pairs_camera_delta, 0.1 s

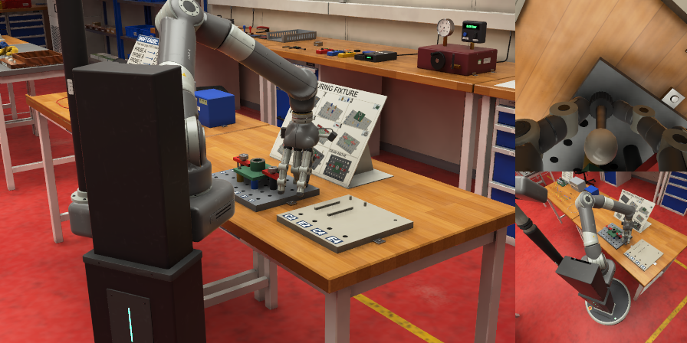R 133 21 1902, 3 95 32, -41 30 -86, 22, tips 0 -24 176, 30 104 173, 0 21 177, -30 94 176. Base. Camera 674, -3 -95 -32

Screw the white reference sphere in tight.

position x=+2 y=-1 z=-2 rotation rx=-0.4 ry=-8.4 rz=-3.0 grip=+1 thumb thumb_x=+0 thumb_y=-2 thumb_z=+0 index index_x=+0 index_y=-2 index_z=+1 middle middle_x=+0 middle_y=+2 middle_z=+0 ring ring_x=+0 ring_y=+0 ring_z=+0 | base forward=+0 left=+0 turn_left=+0.0
